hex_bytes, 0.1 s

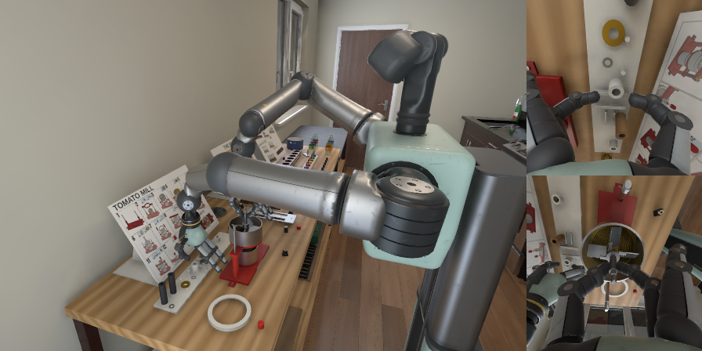R -57 473 868, 2 100 0, 99 -2 -11, 7, tips 0 -14 144, 23 84 143, 0 10 146, -23 84 143. L -229 633 815, 0 100 0, -94 0 33, 38, tips 0 29 129, 23 -102 129, 0 -27 131, -23 -103 129. Base. Camera 676, 0 36 93, 100 -1 0

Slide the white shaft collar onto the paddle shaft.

8057FD80A800800800FFF800800800800800800800800800800800800800800800800800800B21800800800800800800800800800800800800800800800
